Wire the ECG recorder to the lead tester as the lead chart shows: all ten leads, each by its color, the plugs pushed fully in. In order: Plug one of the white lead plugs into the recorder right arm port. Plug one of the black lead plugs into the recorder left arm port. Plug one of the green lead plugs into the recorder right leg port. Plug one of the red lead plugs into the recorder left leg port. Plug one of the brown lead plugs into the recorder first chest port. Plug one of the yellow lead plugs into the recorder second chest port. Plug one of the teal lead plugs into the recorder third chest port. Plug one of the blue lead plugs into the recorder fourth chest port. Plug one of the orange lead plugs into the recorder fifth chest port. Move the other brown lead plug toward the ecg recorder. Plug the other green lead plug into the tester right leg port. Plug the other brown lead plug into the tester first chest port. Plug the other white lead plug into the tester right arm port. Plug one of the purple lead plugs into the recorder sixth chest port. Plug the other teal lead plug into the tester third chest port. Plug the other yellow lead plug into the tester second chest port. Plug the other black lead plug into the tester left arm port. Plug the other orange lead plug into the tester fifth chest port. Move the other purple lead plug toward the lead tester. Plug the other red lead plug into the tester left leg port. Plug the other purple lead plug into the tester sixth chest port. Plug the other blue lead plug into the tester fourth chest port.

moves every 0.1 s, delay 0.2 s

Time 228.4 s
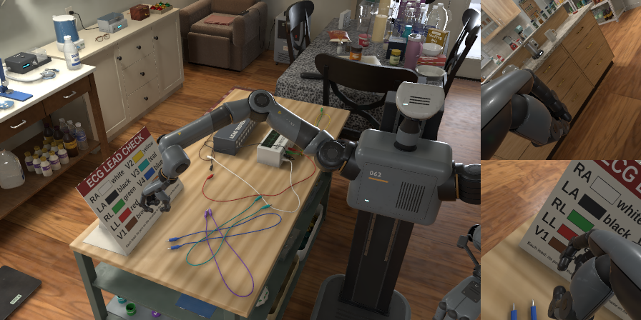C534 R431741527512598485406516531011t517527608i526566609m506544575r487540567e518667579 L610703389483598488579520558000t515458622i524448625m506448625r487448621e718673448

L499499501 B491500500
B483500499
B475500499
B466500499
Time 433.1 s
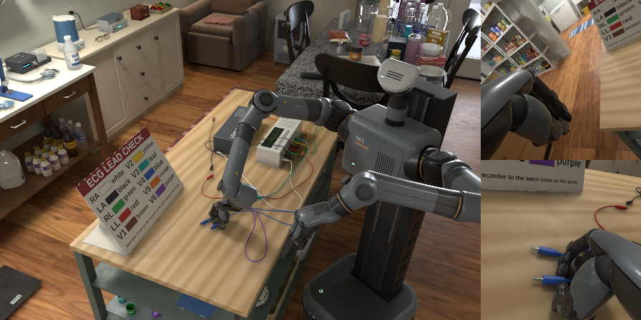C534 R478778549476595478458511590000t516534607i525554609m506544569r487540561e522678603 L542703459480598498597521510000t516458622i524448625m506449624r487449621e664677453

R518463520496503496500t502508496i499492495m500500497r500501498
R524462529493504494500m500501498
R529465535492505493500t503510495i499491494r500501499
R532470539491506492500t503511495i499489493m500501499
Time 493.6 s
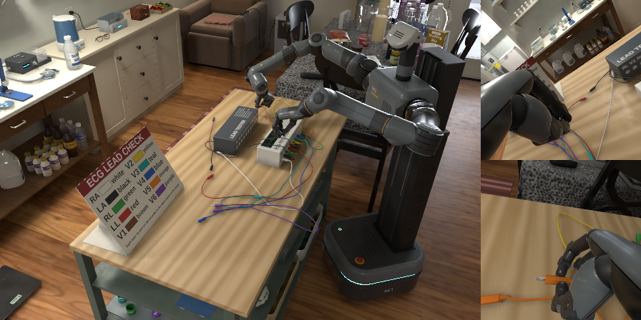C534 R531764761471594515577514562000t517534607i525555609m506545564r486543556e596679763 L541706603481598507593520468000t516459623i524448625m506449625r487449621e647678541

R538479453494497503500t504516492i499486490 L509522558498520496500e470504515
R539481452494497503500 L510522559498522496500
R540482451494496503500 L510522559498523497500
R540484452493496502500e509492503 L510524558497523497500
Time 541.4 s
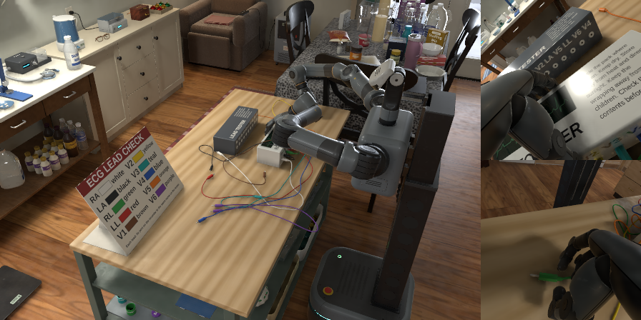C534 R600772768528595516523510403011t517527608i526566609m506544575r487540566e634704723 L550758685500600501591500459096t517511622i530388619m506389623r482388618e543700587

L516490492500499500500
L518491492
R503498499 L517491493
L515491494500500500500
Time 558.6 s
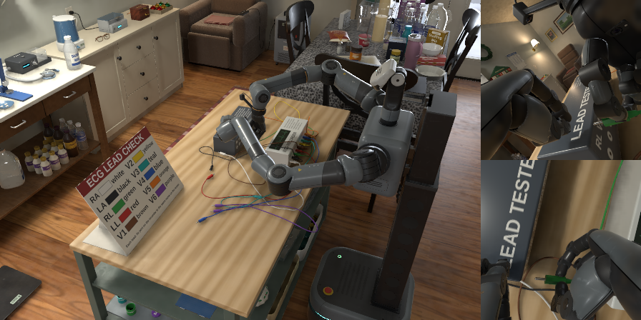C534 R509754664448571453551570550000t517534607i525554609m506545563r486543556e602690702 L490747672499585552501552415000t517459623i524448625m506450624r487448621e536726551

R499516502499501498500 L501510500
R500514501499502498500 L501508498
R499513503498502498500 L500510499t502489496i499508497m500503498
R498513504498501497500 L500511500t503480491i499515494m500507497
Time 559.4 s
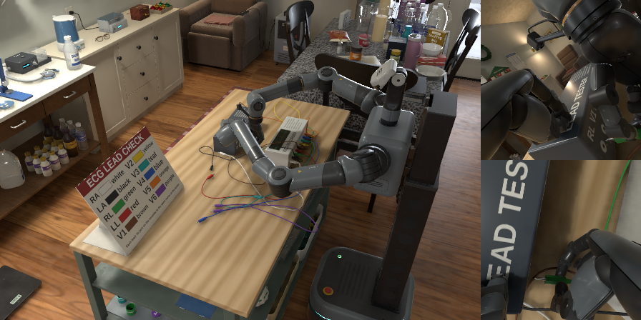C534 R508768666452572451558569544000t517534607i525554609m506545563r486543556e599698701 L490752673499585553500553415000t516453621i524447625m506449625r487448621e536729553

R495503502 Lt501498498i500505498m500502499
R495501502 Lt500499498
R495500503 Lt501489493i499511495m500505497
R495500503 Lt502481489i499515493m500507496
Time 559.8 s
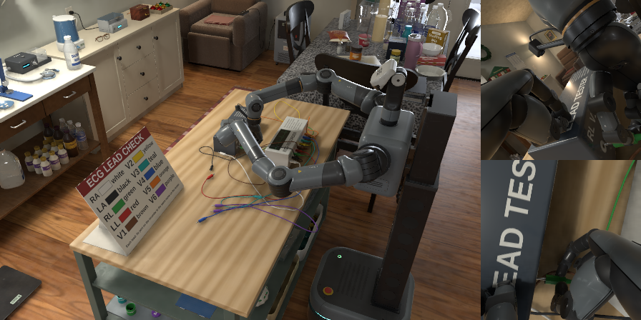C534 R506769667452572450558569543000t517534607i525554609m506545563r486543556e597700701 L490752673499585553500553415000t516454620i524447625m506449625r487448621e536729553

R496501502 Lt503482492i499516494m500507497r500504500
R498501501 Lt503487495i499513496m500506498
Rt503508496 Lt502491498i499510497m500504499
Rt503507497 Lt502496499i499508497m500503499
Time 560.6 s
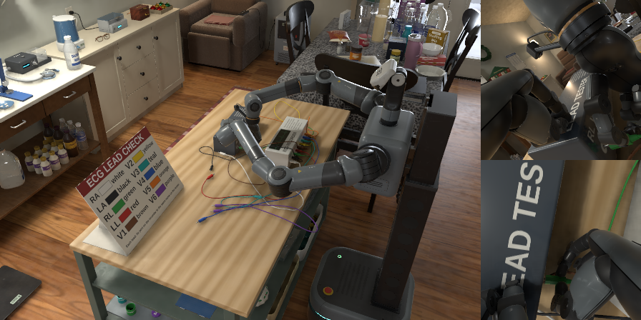C534 R505769668452572450558569543000t517533607i525554609m506545563r486543556e597701700 L490752674499585553500553415000t516454620i524447625m506449625r487452621e536729553

R495501503500501499500 L500513500t502496500i499508497m500504498
R494501503t503509496i500492495 L500515500t502496499i499510496
R493501503t503510495i499490494 L500516501t501502501i499509497m500504498r500504500
Rt503512495i499489493 L500516501
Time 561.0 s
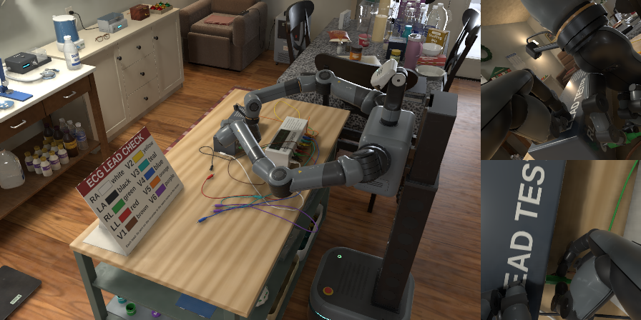C534 R505769668452573451559568543000t517534607i525555609m506545563r486543556e596701699 L490752673499585553500553415000t516452620i524446626m506447625r487448621e537729553

Rt504513494i499487492
Rt505515493i499486490 Li499509497
Rt506516492i499484489
hold
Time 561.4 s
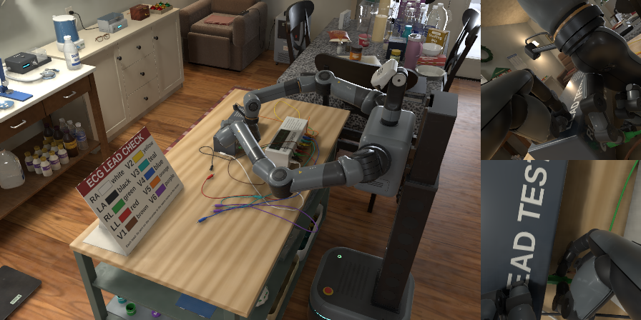C534 R504769668452573451559568543000t516535607i525555609m506545563r486543556e595701698 L490753673499584554500554416000t516452620i524445626m506447625r487452621e537730553

R493501502499499500500
R489501502 L500517501
R488501502
R488500504500500501500 L500518501
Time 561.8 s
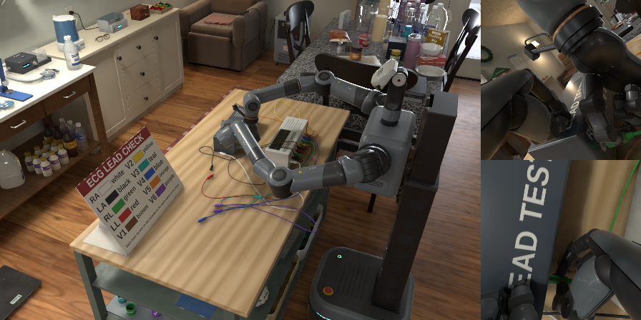C534 R504769668453573450559568543000t516535607i525555609m506545563r486543556e595701698 L490753673498584554500554416000t516452620i524445626m506447625r487452621e537730553

R487500505t504514492i499484489
R486501505
hold
R489500504
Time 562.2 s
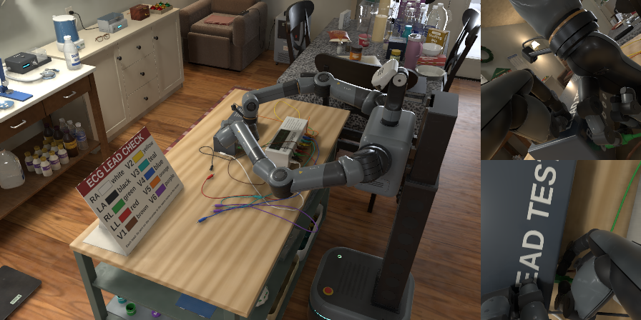C534 R502769668453573450559568543000t513537606i525556609m506545563r486543556e594702697 L490753673498584554500554416000t516452620i524445626m506447625r487452621e537730553

hold
hold
hold
hold
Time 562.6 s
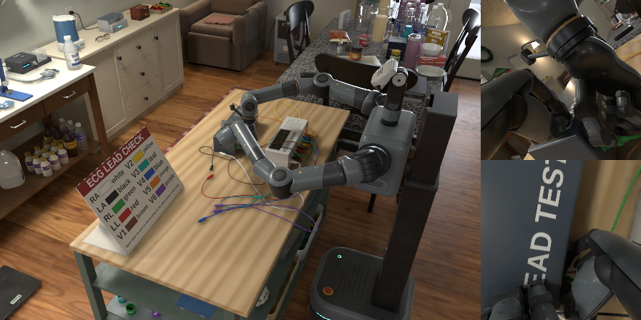C534 R501769669452572450559568543000t513537606i525556609m506545563r486543556e593703696 L490753673498584554500554416000t516452620i524445626m506447625r487452621e537730553

hold
hold
R497499500t506511494i499485490
R501499499t503505498i500493496
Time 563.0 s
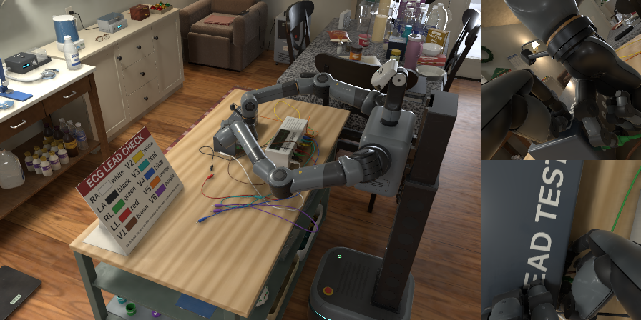C534 R501769669452572450559568543000t513537606i525556609m506545563r486543556e593703696 L490753673498584554500554416000t516452620i524445626m506447625r487452621e537730553

R502500498t499500500i500499500
R501500498t499499500i500501500 L500516501
R501500498t499498499i500501499 L500507500499500499500e499497498
Rt500498499i500502499 L499495499500499500500
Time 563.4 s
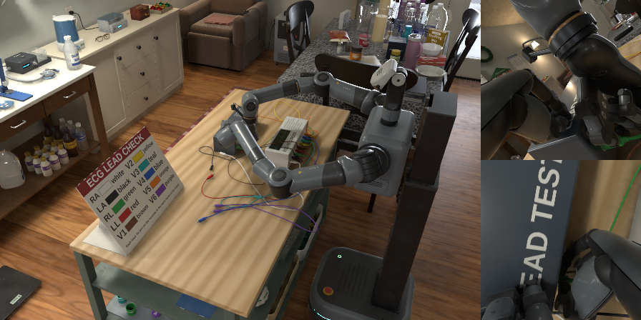C534 R502769669452572450559569543000t513536607i525557610m506545563r486543556e594702697 L490753673499584554500554416000t516452620i524445626m506447625r487452621e537730553

R500501499t500496499i500503499 L499483494r500498500
R501498500t502492501i501509500m500499505r500498504 L498471488499498500500t501498500i499507497r500496500
R505487506501501500500t503493502m500500506r500497506 L500464482496494500500t502496499
R507474512502503499500t503495502i500504500m500501507r500498507 L501462478493489500500t502495498i499507497
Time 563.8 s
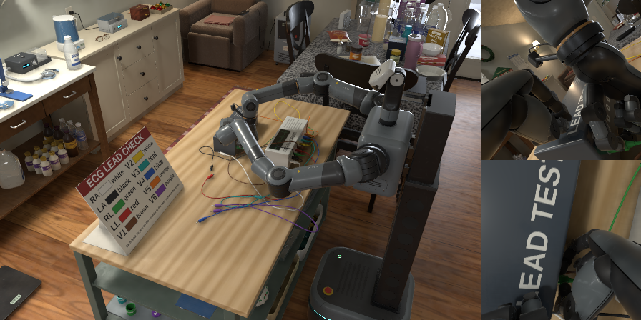C534 R502769668452572450559569543003t513533605i525560609m506545563r486543556e595702697 L490748671498584554501554416000t516456622i524448625m506449625r487451621e536727551

R509459510505511498500t502498501m500500506r500500506 L503465473491487499500t502494498
R511450505508519496500m500499505r500500504 L504469467491485498500t502494498i499509497m500504498
R518453499510524494500t501500500r500500503e507463493 L506473458490483497500t501496499i499507497m500503498
R527465495511526493500m500500502 L508475451488481496500t501502501i500504499m500501500
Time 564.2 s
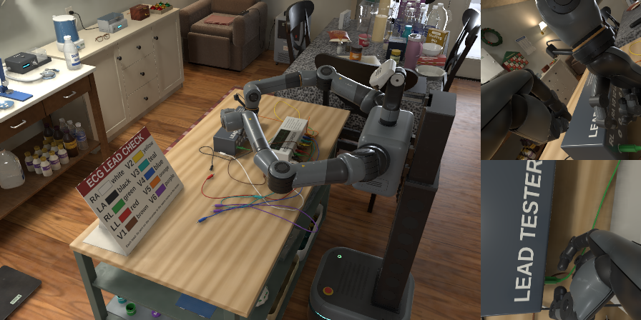C534 R505756673448575460565565539011t516527607i526566609m506544572r487541565e597696699 L490733661491590544516544412000t516455621i524447625m506449625r487448621e535714540

R535483494510526492500 L509477446488480494500t501503501i500503499
R538499494509524492500 L509480445489480494500e519475465
R534508495507521492500 L506484452491485495500t500502500i500503499m500501499e518479472
R527509496505517493500 L503489462494490496500e515486479
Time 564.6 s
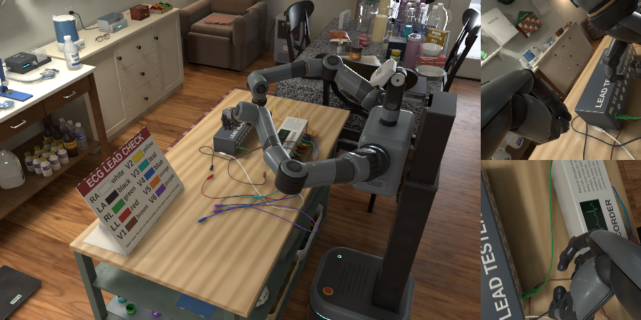C534 R517744672447584492582553520011t517527607i526566609m506544575r487540567e601682697 L493722638487596525544529415000t516456622i524447625m506449625r487448621e541702524

R515506497503510495500 L501495479
hold
L499501500499500499500i500502499
R500501501
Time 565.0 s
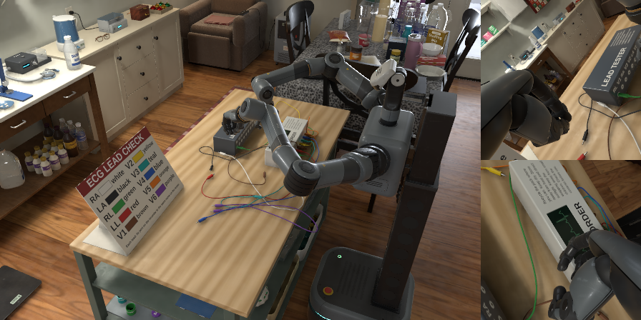C534 R527746671454588508589546506011t517527607i526566609m506544575r487540567e603679698 L495718624488598517555521420000t516457622i524447625m506449625r487448621e547695514

hold
Lt500502500
hold
R500501500
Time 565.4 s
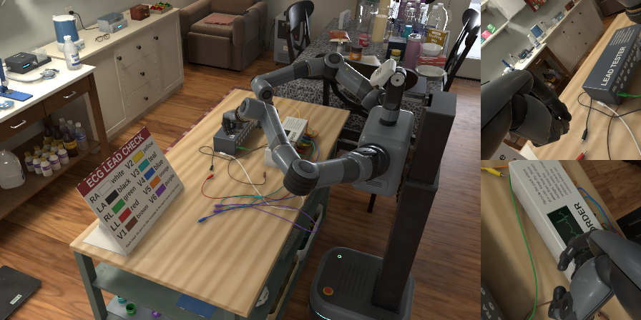C534 R527747671454589508589545506011t517527607i526566609m506544575r487540567e602679697 L495718624489598517556520419000t516457622i524447625m506449625r487448621e547695514

hold
R500501500
hold
hold
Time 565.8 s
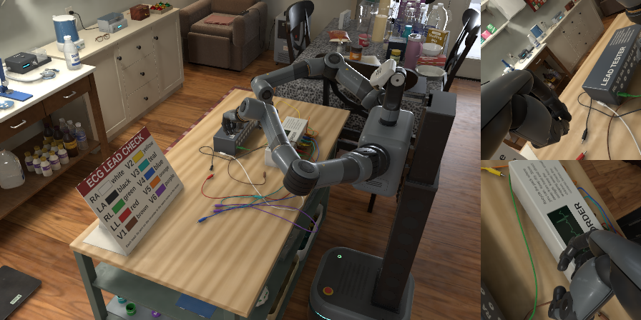C534 R527747671454589508589545506011t517527607i526566609m506544575r487540567e602679697 L495718624489598517556520419000t516458621i524447625m506449624r487448621e547695514

hold
R500498500 L500497500
R500491499e500491499 L500491500e500491500
R500482499e500482499 L501483500e500483500
R501476500e500478500 L501476500e500478500
R501475500e501478500 L501474500e500478500
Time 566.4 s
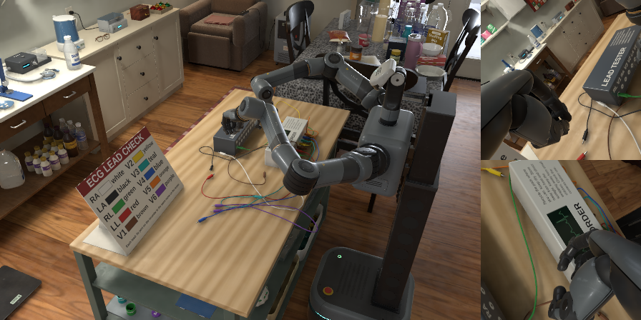C534 R527745671454589508589545506011t517527607i526566609m506544575r487540567e602678697 L495717624489598517556520419000t516458621i524447625m506449624r487448621e547694515

R500478500e500479500 L500477500e500479500
R499482500e499480500 L500482500e500480499
R500487500e499483500 L500488500e500482499
hold
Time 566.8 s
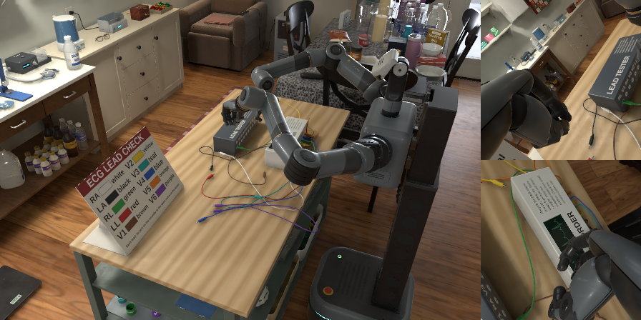C534 R527735671454589508589545506011t517527607i526566609m506544575r487540567e602668697 L495706624488598517556520419000t516458621i524447625m506449624r487448621e547684515

hold
hold
hold
hold
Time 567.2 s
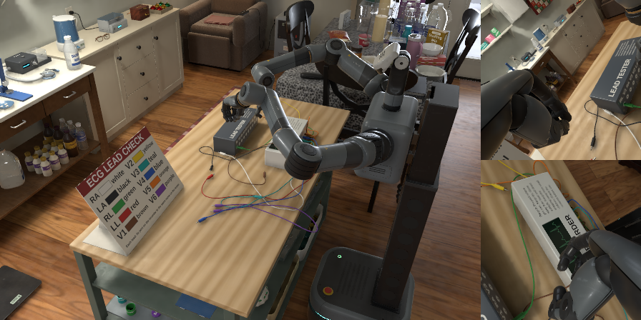C534 R527732671454589508589545506011t517527607i526566609m506544575r487540567e602664697 L495703624489598517556520419000t516458621i524447625m506449624r487448621e547680514

B500500502
B500500512
B500500528
R499500498 L499500498 B500500545
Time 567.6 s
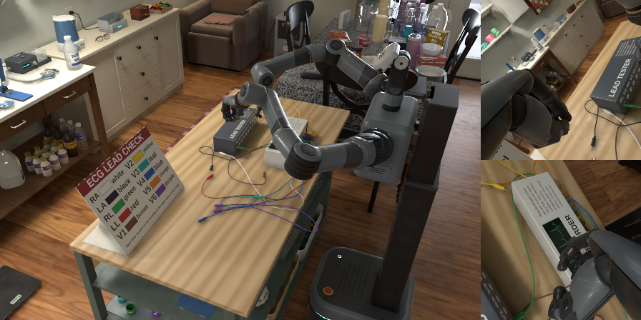C534 R527732671454589508589545506011t517527607i526566609m506544575r487540567e602664697 L495703624489598517556520419000t516458621i524447625m506449624r487448621e547680514

L499500496 B500500558
B500500566
R500499498 L501499498 B500500568
B500500565
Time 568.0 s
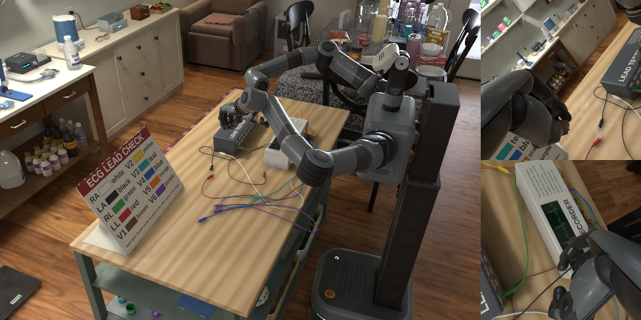C534 R518732656454589502588545516011t517527607i526566609m506544575r487540567e590664691 L492703606487598515565520427000t516458621i524447625m506449624r487448621e558680503

B500500558
B500500547
R500500502 L500500501 B500500532
L500500502 B500500514
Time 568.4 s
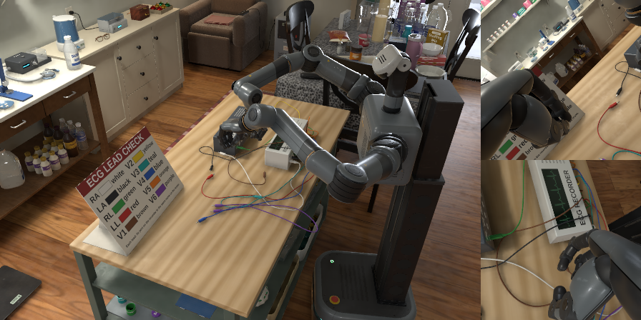C534 R509732628454589493583545533011t517527607i526566609m506544575r487540567e572664677 L493703574484598512578520441000t516458621i524447625m506449624r487448621e577680486

R500500504 L500500504
hold
hold
hold
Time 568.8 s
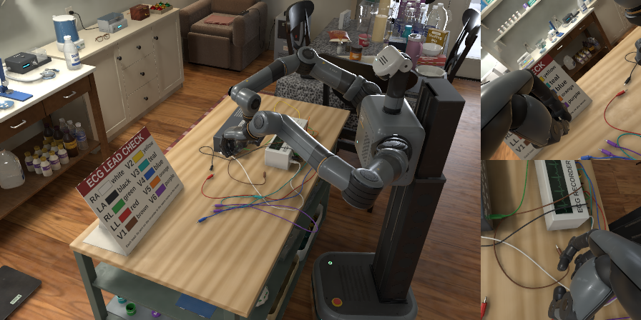C534 R507732620455589491581545538011t517527607i526566609m506544575r487540567e567664672 L495703564483598512581520446000t516458621i524447625m506449624r487448621e584680482

R501500498
hold
hold
R511505503503507498500
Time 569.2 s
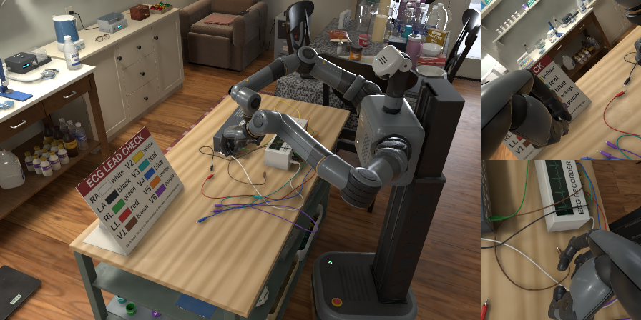C534 R507732621455589491581545538011t517527607i526566609m506544575r487540567e568664673 L494703566483598511581520445000t516458621i524447625m506449624r487448621e583680483

R522510505506515495500
R530517506507522493500
R533525506508526491500
R528536506508528488500
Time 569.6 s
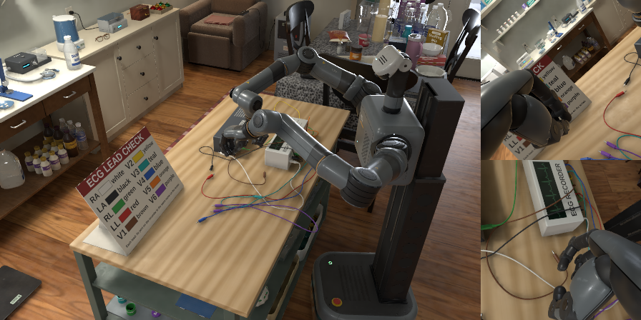C534 R512734622457590499586541531011t517527607i526566609m506544575r487540567e568664673 L494703566483598511581520445000t516458621i524447625m506449624r487448621e583680483

R518545504507529487500
R508553502506529487500
R501555500504527488500
R499549499502520491500
